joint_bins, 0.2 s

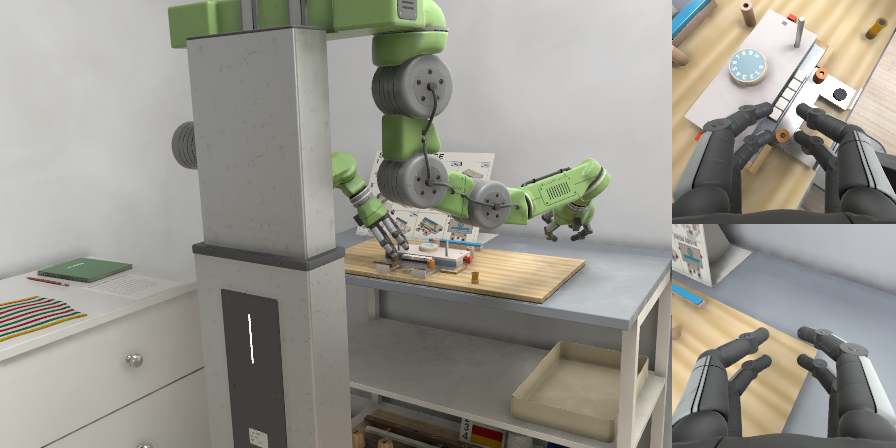R joints 26 -1 57 44 67 -85 55, 664 -306 99, 66 39 -64, 50 -86 0, 31, tips 18 -24 146, 18 23 147, -18 23 146, -18 -23 146. L joints -4 -54 88 66 56 -95 64, 449 54 67, 29 -48 -83, -85 -53 0, 25, tips 18 20 147, 18 -20 147, -18 -20 147, -18 20 146. Torso joints 692. Base. Camera -973 -782 485, 79 58 -21, 58 -81 -5

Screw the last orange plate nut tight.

128 128 128 128 128 128 128 63 128 128 128 128 128 128 128 128 128 128 128 128 115 126 140 125 109 118 162 51 128 128 128 128 128 128 128 128 128 128 128 128 128 128 128 128
